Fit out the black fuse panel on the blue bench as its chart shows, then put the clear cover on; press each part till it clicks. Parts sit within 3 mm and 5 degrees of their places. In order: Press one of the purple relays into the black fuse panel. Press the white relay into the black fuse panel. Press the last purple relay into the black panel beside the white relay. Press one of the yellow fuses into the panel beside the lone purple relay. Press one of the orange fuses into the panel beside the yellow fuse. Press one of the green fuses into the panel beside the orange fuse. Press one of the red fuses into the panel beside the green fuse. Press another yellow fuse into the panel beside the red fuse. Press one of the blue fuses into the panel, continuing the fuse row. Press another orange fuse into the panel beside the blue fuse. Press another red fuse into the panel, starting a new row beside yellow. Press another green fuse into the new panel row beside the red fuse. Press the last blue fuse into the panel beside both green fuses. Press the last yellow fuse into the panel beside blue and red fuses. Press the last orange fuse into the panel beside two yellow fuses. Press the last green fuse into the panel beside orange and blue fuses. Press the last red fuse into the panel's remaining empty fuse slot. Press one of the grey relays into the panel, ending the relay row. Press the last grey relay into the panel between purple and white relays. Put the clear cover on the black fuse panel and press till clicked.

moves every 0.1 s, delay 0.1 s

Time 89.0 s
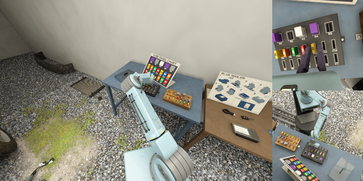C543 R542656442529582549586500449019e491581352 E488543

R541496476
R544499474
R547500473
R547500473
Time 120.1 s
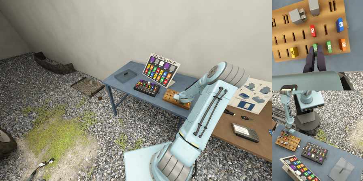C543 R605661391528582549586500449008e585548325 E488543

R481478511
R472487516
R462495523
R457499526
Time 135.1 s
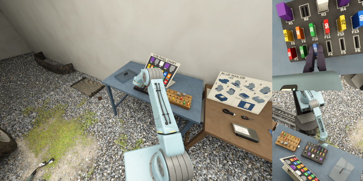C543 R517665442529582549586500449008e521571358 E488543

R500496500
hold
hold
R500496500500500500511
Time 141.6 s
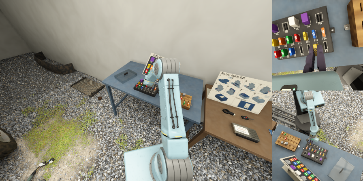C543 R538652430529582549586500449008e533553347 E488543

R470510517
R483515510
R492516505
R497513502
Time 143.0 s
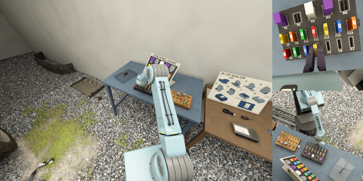C543 R524660438529583548586500449008e526564354 E488543

R499509500
R499510500
R501513500
R500515499
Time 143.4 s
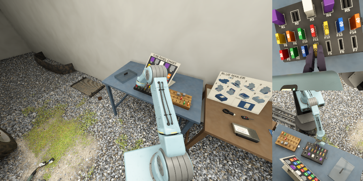C543 R524663438529582549586500449008e525566355 E489543

R500519499
R500517499
hold
R501511499
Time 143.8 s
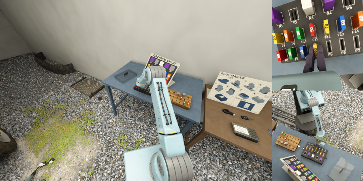C543 R524665439529582550586501449008e524567357 E488543

R501504499
R501500499
R500498499
R500497499
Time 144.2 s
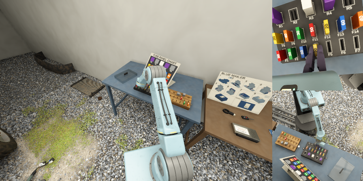C543 R524664438529582549586500449008e524566356 E488543

hold
R501497499500500500500
hold
hold
R500497499500500500511
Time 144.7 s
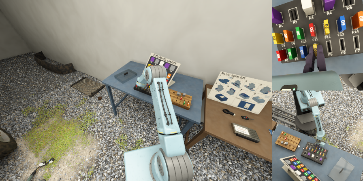C543 R524665438529582549586500449008e524566355 E488543

hold
hold
R500500500
R501499500
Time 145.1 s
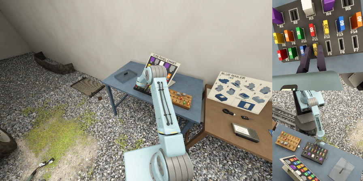C543 R524664438529582549586500449019e524566355 E488543

R502489499
R504480498
R510478494
R519482489
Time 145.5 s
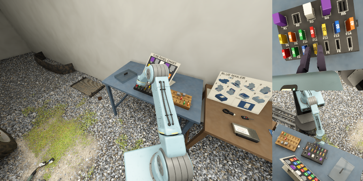C543 R526658437529582549586500449019e526563354 E488543

R531489482
R541496476
R546499473
R546500473e515484488
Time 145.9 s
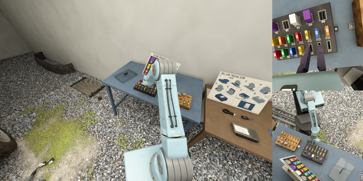C543 R540654429528582549586500449019e531554348 E488543

R547500473e514486489
R548501472e512488490
R544501474e519490490
R541501475e534491489
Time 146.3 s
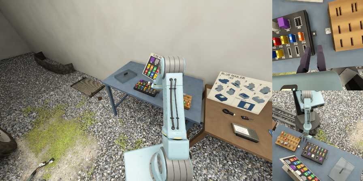C543 R560654417528582549586500449019e537548343 E488543

R543500475e545492486
R546500474
R548500473
R548500473
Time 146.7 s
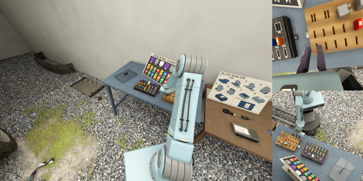C543 R579654406529582549586500449019e554544337 E488543

R548500472
R547500473
R548500472
R547500473
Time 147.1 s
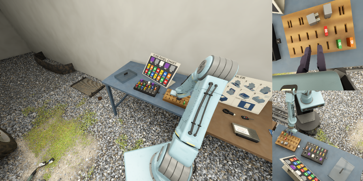C543 R600654394528582549586500449019e574543328 E489543

R544501474e539504472
R536503479e536506474
R527507484
R516510491
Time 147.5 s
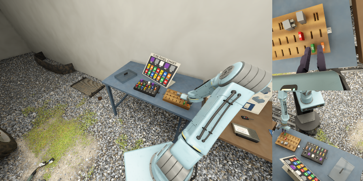C543 R617655384528582549586501449019e590544316 E489543

R508509496e517510494
R503508498
R501505499
hold
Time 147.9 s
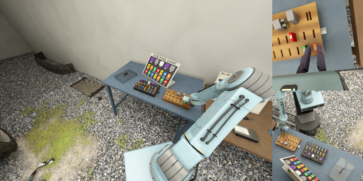C543 R620659382528582549586501449019e597548313 E488543

hold
R500501501
R499506501
R499510500501500499500
R499511500
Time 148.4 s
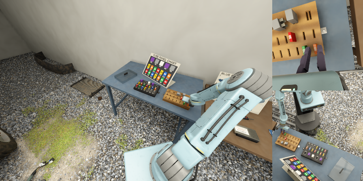C543 R620660382528582549586500449019e599550313 E488543

R500511500500500500500
R499507501
R498504501
R498502501
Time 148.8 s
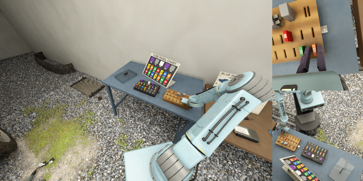C543 R620664382529582549586500449019e602553314 E488543

hold
hold
R500499500500500500481
hold
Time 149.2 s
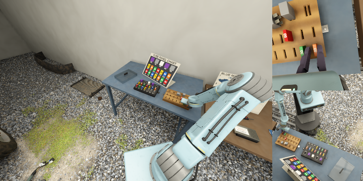C543 R619665383529582550586500449019e602554314 E488543

R500500500
hold
hold
hold
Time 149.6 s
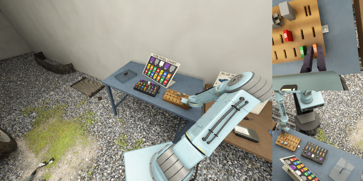C543 R619665383529582549586500449009e602554314 E488543

hold
hold
R500499500
R500491500
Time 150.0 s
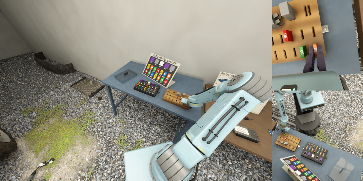C543 R619665383529582549586500449008e602554314 E488543

R499481500
R495475502
R491473506
R481480512
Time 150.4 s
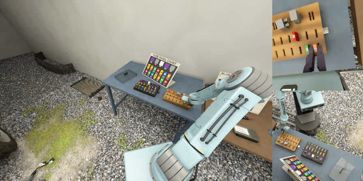C543 R618657383529582550586500449008e597548313 E488543

R470487518
R461495523
R455499526
R452500528
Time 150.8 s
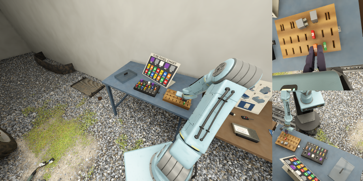C543 R604652392529582549586500449008e584543319 E488543

R452500528
R451500528
R452500528
R452500529
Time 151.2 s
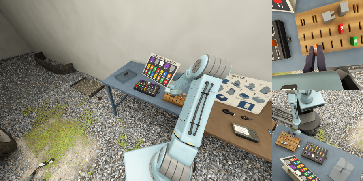C543 R583652404529582549586500449008e570543330 E488543

R453500527e472507518
R452500527
R453500528
R451500529
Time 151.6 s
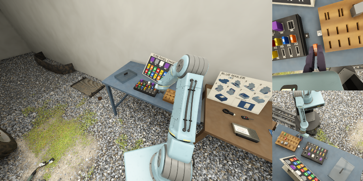C543 R563652416529582549586500449008e556546339 E488543

R453500527
R453499527
R455501527
R461506523
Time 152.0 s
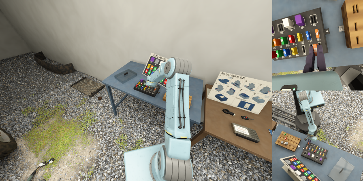C543 R543652428529582549586500449008e546552346 E489543

R472511516
R485514509
R494515505
R498512502
